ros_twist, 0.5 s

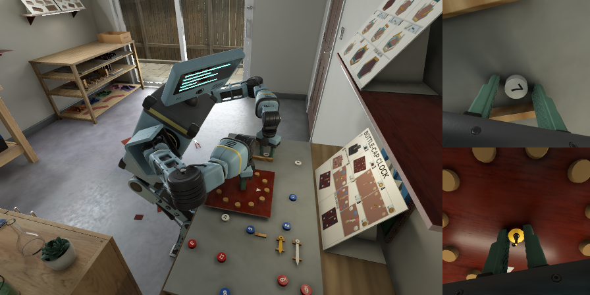R 416 -205 902, -1 -1 -100, -40 92 -1, 21. L 500 60 880, -1 1 -100, 90 -44 -1, 46. Base. Camera 513 -904 1606, -21 78 -59, 97 24 -3

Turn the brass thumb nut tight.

right_twist: {linear: {x: -0.001, y: -0.001, z: -0.001}, angular: {x: 0.00, y: -0.03, z: -2.10}}
right_gripper: {position: 0.013}
left_twist: {linear: {x: 0.000, y: 0.000, z: 0.000}, angular: {x: 0.00, y: 0.00, z: 0.00}}
left_gripper: {position: 0.046}
cmd_vel: {linear: {x: 0.000, y: 0.000}, angular: {z: 0.000}}
